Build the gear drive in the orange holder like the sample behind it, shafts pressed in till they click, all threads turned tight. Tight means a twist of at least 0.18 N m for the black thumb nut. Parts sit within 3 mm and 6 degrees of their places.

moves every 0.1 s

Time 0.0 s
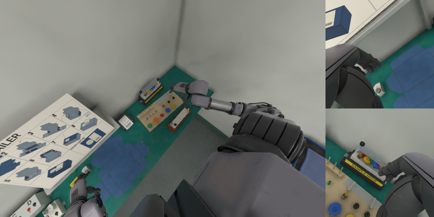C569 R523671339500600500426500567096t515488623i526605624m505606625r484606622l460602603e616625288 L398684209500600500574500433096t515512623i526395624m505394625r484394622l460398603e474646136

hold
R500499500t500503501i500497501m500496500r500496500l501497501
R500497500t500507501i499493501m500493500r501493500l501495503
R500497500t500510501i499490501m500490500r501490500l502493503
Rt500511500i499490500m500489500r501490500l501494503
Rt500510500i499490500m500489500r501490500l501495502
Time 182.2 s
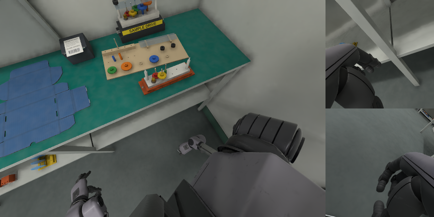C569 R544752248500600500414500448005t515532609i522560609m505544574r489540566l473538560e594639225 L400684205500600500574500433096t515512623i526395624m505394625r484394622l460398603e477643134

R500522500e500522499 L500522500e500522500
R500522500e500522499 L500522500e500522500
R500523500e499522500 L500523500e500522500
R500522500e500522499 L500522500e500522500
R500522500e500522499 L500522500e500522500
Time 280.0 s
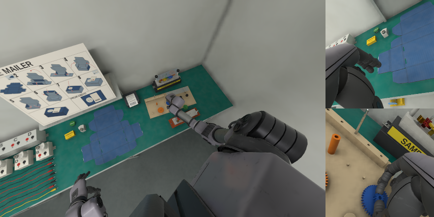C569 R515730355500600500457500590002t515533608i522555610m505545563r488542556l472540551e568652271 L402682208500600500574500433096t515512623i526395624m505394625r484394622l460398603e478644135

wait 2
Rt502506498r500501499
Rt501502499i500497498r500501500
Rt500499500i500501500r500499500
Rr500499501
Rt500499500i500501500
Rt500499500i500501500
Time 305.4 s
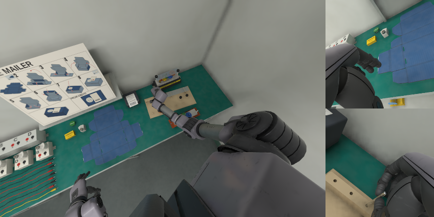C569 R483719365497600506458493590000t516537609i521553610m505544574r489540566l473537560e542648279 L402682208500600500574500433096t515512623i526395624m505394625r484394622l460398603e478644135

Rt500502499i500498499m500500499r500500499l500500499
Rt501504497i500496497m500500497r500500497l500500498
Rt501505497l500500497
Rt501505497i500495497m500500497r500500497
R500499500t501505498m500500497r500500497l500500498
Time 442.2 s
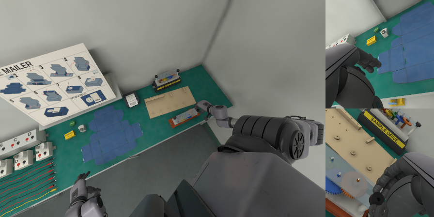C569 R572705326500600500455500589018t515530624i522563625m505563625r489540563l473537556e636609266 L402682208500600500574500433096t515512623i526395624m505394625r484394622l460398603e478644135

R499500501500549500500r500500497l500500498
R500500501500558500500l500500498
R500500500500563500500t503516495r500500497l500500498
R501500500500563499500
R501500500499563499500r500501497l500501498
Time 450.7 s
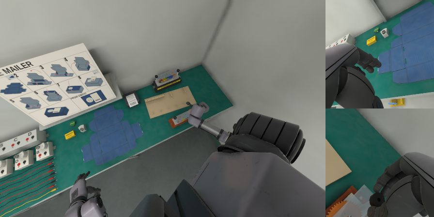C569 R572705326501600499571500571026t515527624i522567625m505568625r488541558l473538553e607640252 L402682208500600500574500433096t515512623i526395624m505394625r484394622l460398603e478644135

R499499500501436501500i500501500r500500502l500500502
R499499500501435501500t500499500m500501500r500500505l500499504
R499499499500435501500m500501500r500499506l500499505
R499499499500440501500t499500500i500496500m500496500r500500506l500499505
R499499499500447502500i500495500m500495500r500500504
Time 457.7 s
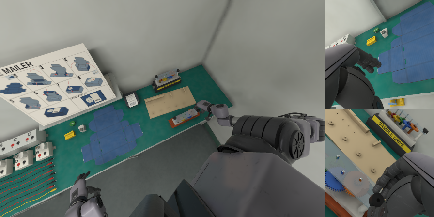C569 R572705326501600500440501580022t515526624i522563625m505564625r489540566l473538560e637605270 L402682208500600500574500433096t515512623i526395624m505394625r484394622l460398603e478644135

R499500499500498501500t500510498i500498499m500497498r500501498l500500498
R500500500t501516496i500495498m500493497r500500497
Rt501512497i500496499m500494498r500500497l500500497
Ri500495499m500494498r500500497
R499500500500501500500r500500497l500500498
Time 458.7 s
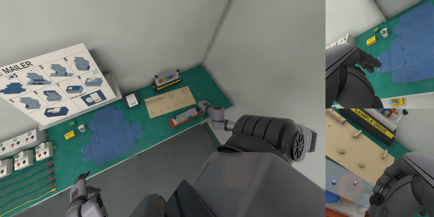C569 R572705326500600500469500595019t515529624i522563625m505563625r488540558l473538554e634612262 L402682208500600500574500433096t515512623i526395624m505394625r484394622l460398603e478644135

R500500501500558500500t502513497m500493498l500501498
R501500500500562500500t502514496i500495498m500493497r500501499l500501498
R501500500500564499500t502516495i499494498m500492497
R501501500500564499500r500501499l500501499
R501500500500562499500r500501499l500501499
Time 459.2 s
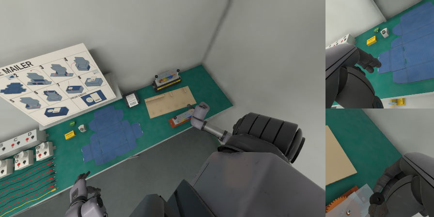C569 R572705326499600500576501565018t515530624i522564625m505563625r488542556l472540551e611637250 L402681208500600500574500433096t515512623i526395624m505394625r484394622l460398603e478644135

R501500500499557499500i499493498
R501500500499546499500t501511497i500495499m500494498
R501500500499532498500t500504499i500498499m500498499
R501500499499520499500t500499500i500501500m500501500l500500501
R501500499500504499500
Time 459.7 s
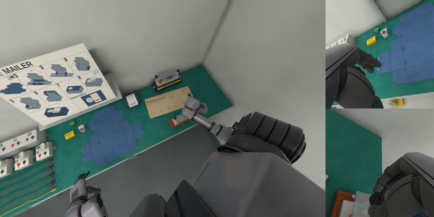C569 R572705326500600500600500509021t515529624i522565625m505565625r488543556l472540551e598645261 L402682208500600500574500433096t515512623i526395624m505394625r484394622l460398603e478644135

R501500500500491500500t500499500i500501500
R500501500500476500500i500501500m500501500
R500500500500463500500t500498500i500502500m500502500
R500500500500450500500m500502500
R500500500500441500500i500501500
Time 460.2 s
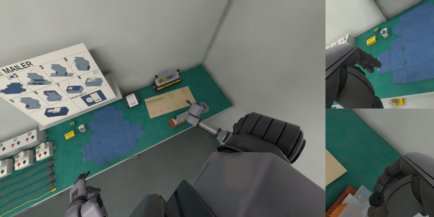C569 R572706326500600499578500563025t515527624i522567625m505566625r488543556l472540552e604641253 L402681208500600500574500433096t515512623i526395624m505394625r484394622l460398603e478644135

R500500500501436500500t500499500m500502500r500498505l500498503
R499499499501436501500i500501500r500497506l501498505
R498499499500436501500t500499500r500498507l501498505
R499499500500436501500t500501500i500500501m500498500r500499507l500499505
R499499499500443502500t500504500i500497500m500495500
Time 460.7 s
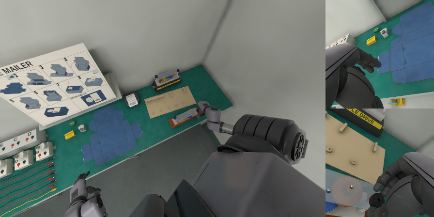C569 R572706326502600500478500598026t515526624i522568625m505567625r489540565l473537558e630618256 L402682208500600500574500433096t515512623i526395624m505394625r484394622l460398603e478644135

R499499499500454502500i500496500
R499500498499467501500t500504500i500495500m500495500l500500501
R499500499499481501500t500499500i500496500m500499500
R499500500500496501500t500503499i500500499m500498499r500500499
R500500500500509501500t500510498i500498499m500495498r500500497l500500498
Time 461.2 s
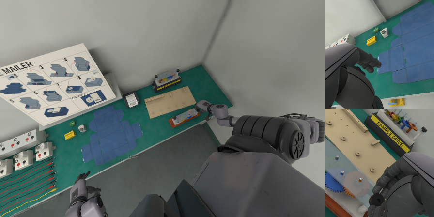C569 R572705326500600500444500583020t516528624i522563625m505563625r489540566l473537560e637606269 L402682208500600500574500433096t515512623i526395624m505394625r484394622l460398603e478644135

R500500500500524500500t501517495i500495498m500493497
R500500501500537500500m500492496r500500497l500500497
R499500501500550500500t501516495i499493498m500490496r500500497
R500500501500557500500r500500497l500500498
R501500501500562499500r500500497l500500498
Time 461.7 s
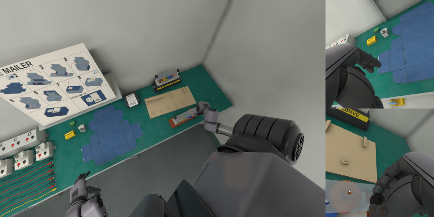C569 R572705326499600500508500600017t515531624i522562624m505563625r489540561l473537556e627622253 L402682208500600500574500433096t515512623i526395624m505394625r484394622l460398603e478644135

R501500500500564499500r500500497l500500498
R501500500500564499500
R501500500499563499500r500501498l500501498
R501501499499557499500
R501500499499547499500t501512497i500496499m500493497
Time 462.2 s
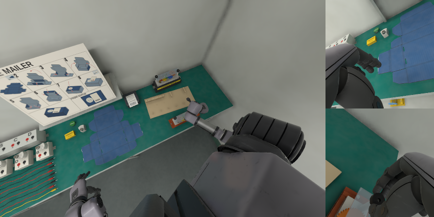C569 R572705326499600500595501532017t515531624i522562624m505563625r488541558l473538553e602643255 L402682208500600500574500433096t515512623i526395624m505394625r484394622l460398603e478644135

R501500499499532499500t500504499i500499500m500497499l500499500
R501500500499519499500t500499500i500501500m500501500r500499501l500499501
R500500500500504499500
R500501500500491500500t500499500i500501500
R500501499500476500500i500501500m500501500
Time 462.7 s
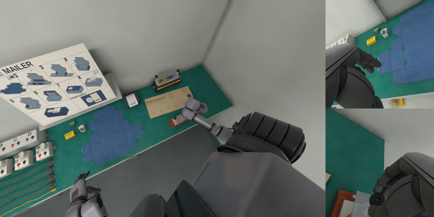C569 R572705326500600500598500519021t515528624i522564625m505565625r489540558l473537554e598645260 L402682208500600500574500433096t515512623i526395624m505394625r484394622l460398603e478644135

R500500499500463500500t500497500i500503500m500503500
R500500499500450500500
R501500500500440500500i500501500
R500499501501436500500
R499499500501436501500r500500502l500500502
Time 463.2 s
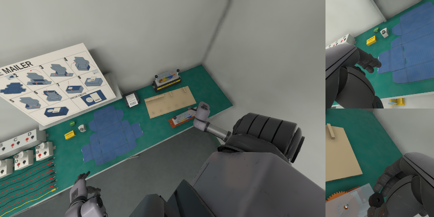C569 R572706326501600499544500590026t515526624i522566625m505568626r489540559l473537554e614634249 L402682208500600500574500433096t515512623i526395624m505394625r484394622l460398603e478644135

R499499499501435501500i500501500r500500504l500500503
R499499499500436501500t500501501i500500501m500498500r500500507l500500505
R499499499500443501500t500504501i500497501m500494500
R498499498500452501500t500505500
R499499498500466501500t500503499i500499499m500499499
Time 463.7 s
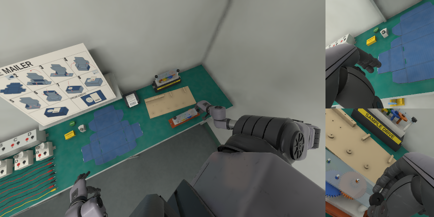C569 R572705326501600500457500590021t515528625i522564626m505564626r489540566l473537559e635610264 L402682208500600500574500433096t515512623i526395624m505394625r484394622l460398603e478644135

R499500498499479501500t500507498i500498499m500499499
R499500499499489501500t501512497i500494498m500496498r500500497l500500498
Rt501517495i499491497m500492497
Rr500500497l500500497
Ri499491498m500492497r500500497
R499500500500501500500t501511497i499494499m500495498l500500498
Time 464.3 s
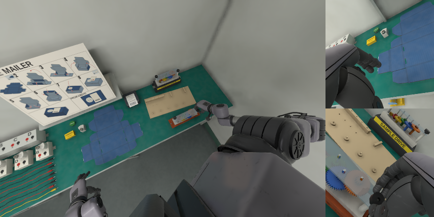C569 R572705326500600500440501580018t515531624i522564625m505563625r489540562l473537556e637605271 L402682208500600500574500433096t515512623i526395624m505394625r484394622l460398603e478644135

R499500500500506500500t501512497i499493499m500494498r500500497l500500498
R499500500500513500500t501511497i500494498m500495498r500501497l500500498
R499500500500525500500t502513496i499493498m500494498l500501498
R500500501500537500500t503515495m500493497r500501498l500501498
R500500501500550500500t503517495i499492498m500492497r500501498l500501498
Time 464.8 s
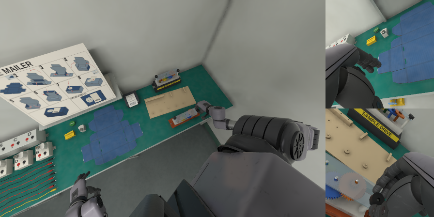C569 R572705326500600499468500595018t515530624i522563625m505563625r488541558l473538553e634612262 L402682208500600500574500433096t515512623i526395624m505394625r484394622l460398603e478644135

R500500501500559499500
R500500500500563499500i499491497m500493497r500501499l500501499
R501500500500563499500r500501499l500501499
R501500500500564499500
R501500500500562499500
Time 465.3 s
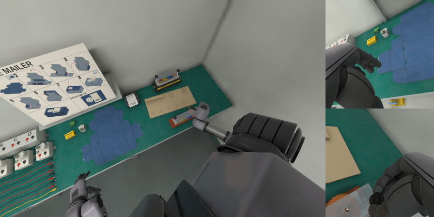C569 R572706326499600500568501573018t515530624i522563625m505563625r488542556l472539551e610637250 L402681208500600500574500433096t515512623i526395624m505394625r484394622l460398603e478644135

R501500499500556499500
R501500499499548499500t502512497i499493498m500495498l500501500
R501500499499534499500t501504499i500498499m500498499
R501500499499520499500t500499500i500501500m500501500l500499500
R501500499499504499500l500499500
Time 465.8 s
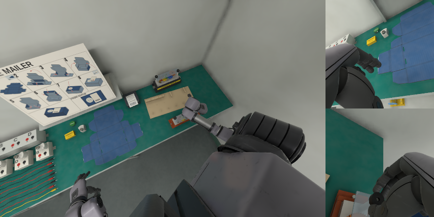C569 R572706326499600500599501510020t515529624i522565625m505564625r488542556l472540551e598645261 L402682208500600500574500433096t515512623i526395624m505394625r484394622l460398603e478644135

R501500500499491499500t500499500m500501500
R500500500500476500500i500501500m500501500
R500500500500463500500t500497500i500503500m500503500
R500500499500450500500
R500500500500441500500
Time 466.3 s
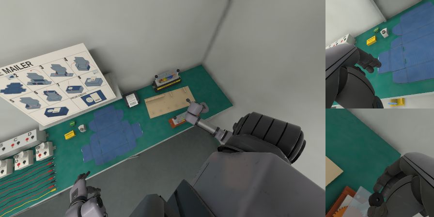C569 R572706326500600499584500554026t515526624i522567625m505566625r488542556l472539551e604641253 L402681208500600500574500433096t515512623i526395624m505394625r484394622l460398603e478644135

R499500500501436501500m500501500r500499504l500499503
R499499500501435501500m500501500r500499505l500499505
R499499499501435501500r500500506l500499506
R499499499500436501500t500502500i500498500m500499500r500499507l500499506
R499500499500443501500t500505500i500495500m500496500
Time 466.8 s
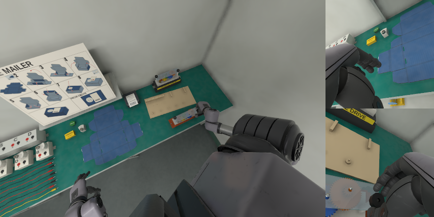C569 R572706326501600500488500599027t515526624i522568625m505568625r489541563l473538558e630618256 L402682208500600500574500433096t515512623i526395624m505394625r484394622l460398603e478644135

R499500499500454501500t500505500
R499500498499466501500t500502500i500495500m500496500
R500500499499480501500i500499499m500501500
R500500500500495501500t500507498i500497499m500498499r500500499l500500499
R500500500500509501500t500514496i500495498m500495498r500500497l500500497
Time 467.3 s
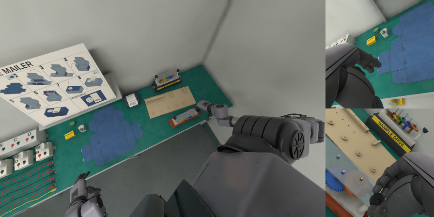C569 R572706326501600500442500582020t516529624i522563625m505565625r489541566l473537560e636606269 L402682208500600500574500433096t515512623i526395624m505394625r484394622l460398603e478644135

R499500500500524501500t500512497
R500500501500537500500i500494498r500500497l500500497
R500500501500549500500i500495499r500500497l500500498
R501500501500559500500t502512497i500494499m500493498l500500498
R501500501500562499500r500500497l500500498
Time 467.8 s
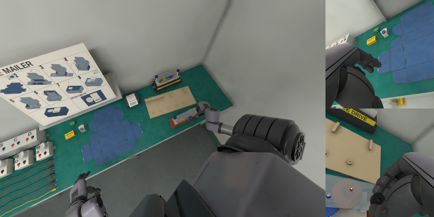C569 R572706326499600500498500600018t515531624i522562625m505564625r489541561l473537556e626623253 L402681208500600500574500433096t515512623i526395624m505394625r484394622l460398603e478644135

R501500500499563499500t502514496i499493498l500500498
R502500499499563499500t502516495m500493497r500501497l500501498
R502500499499563499500m500492497l500501498
R501500500499556498500r500501498
R501500500499545498500t501511497i500494499m500494498
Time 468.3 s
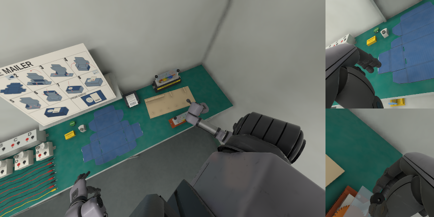C569 R572706326499600500592501539017t515531624i522562625m505564625r488542557l473538552e602643255 L402682208500600500574500433096t515512623i526395624m505394625r484394622l460398603e478644135

R501500500500532499500t500504499i500498499m500498499r500500501
R501500500500519499500t500499500i500500499m500500499l500500501
R501501499499504499500i500501500m500501500
R500501500499491500500t500499500i500501500
R500500499500476500500t500499500i500501500m500501500
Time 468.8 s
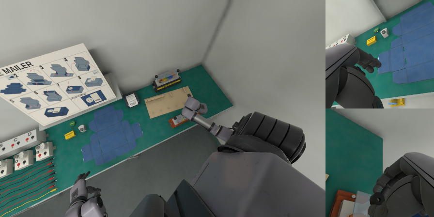C569 R572706326500600500599500515021t515529624i522564625m505566625r488542558l473538553e598645260 L402682208500600500574500433096t515512623i526395624m505394625r484394622l460398603e478644135

R501500499500463500500t500497500i500503500m500503500
R501501499500451500500t500497500i500503500
R500500501501441500500m500501500
R499499501501436501500i500502500r500499501l500499501
R499499500501434501500r500499504l500499503
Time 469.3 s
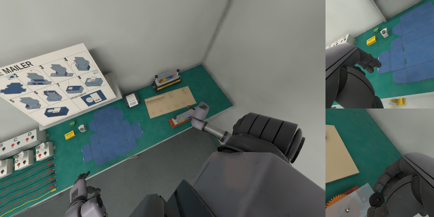C569 R572706326501600499553500585027t515526624i522567625m505568625r488541558l473538553e614634249 L402681208500600500574500433096t515512623i526395624m505394625r484394622l460398603e478644135

R499499500501435501500r500499505l500499505
R499499499500436501500t500502500i500498500m500499500r500499507l500500505
R499499498500443501500t500505500i500495500m500495500
R499499498500453501500
R499499498500467501500t499500500i500495500m500495500
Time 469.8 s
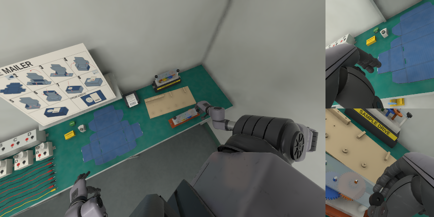C569 R572706326501600500457500590021t515528625i522565625m505564625r489540566l473538559e635610264 L402682208500600500574500433096t515512623i526395624m505394625r484394622l460398603e478644135

R499500499499478501500t500503499i500499499m500499499
R499500499499489501500t501510497i500496498m500497498r500500498l500500498
Rt502517495i500493498m500495497r500500497
Rt501517495m500494497l500500497
Ri499492498m500493497r500500497
